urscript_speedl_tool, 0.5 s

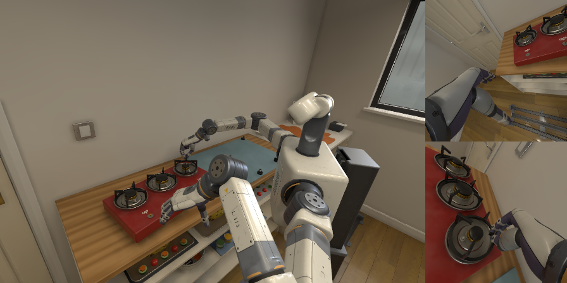R -117 605 1069, -13 99 -2, -98 -13 -12, 0, tips 16 40 123, 24 54 125, 6 54 125, -10 43 56, -22 42 51. L -45 463 450, 0 100 0, 98 0 -22, 96, tips 15 12 123, 21 -106 124, 4 -106 125, -13 -107 122, -28 -104 102. Base. Camera 754, 3 42 91, 100 -6 0

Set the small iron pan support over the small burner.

speedl(in_tool([0.004, -0.003, 0.031, 0.00, 0.04, 0.00]), a=5) # right
rq_move(255) # right
set_thumb([0.000, 0.000, 0.000]) # right
set_index([0.000, 0.000, 0.000]) # right
set_middle([0.000, 0.000, 0.000]) # right
set_ring([0.000, 0.000, 0.000]) # right
set_little([0.000, 0.000, 0.000]) # right
speedl(in_tool([0.000, 0.000, 0.000, 0.00, 0.00, 0.00]), a=5) # left
rq_move(0) # left
set_thumb([0.000, 0.000, 0.000]) # left
set_index([0.000, 0.000, 0.000]) # left
set_middle([0.000, 0.000, 0.000]) # left
set_ring([0.000, 0.000, 0.000]) # left
set_little([0.000, 0.000, 0.000]) # left
set_base([0.000, 0.000, 0.000])
